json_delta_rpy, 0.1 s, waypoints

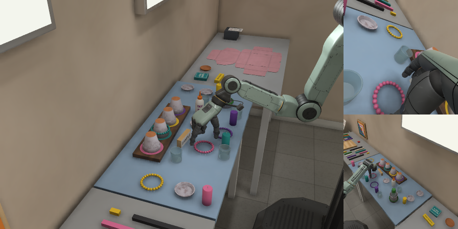R 533 258 869, 1 1 -100, 64 77 1, 69, tips 20 -4 149, 19 117 150, 8 52 90, -13 48 80. Base. Camera 151 1353 1699, 38 -77 -52, -90 -44 -1

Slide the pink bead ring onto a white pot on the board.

{"arm": {"position": {"x": -1.8, "y": -0.9, "z": -12.0}, "rotation": {"roll": 0.0, "pitch": 0.0, "yaw": 0.2}, "thumb": {"thumb_x": 0.1, "thumb_y": 0.4, "thumb_z": 0.0}, "index": {"index_x": 0.1, "index_y": -0.9, "index_z": 0.1}, "middle": {"middle_x": 0.0, "middle_y": 0.0, "middle_z": -0.1}, "ring": {"ring_x": 0.0, "ring_y": 0.1, "ring_z": -0.7}}, "base": {"forward": 0.1, "left": 0.0, "turn_left": 0.0}}
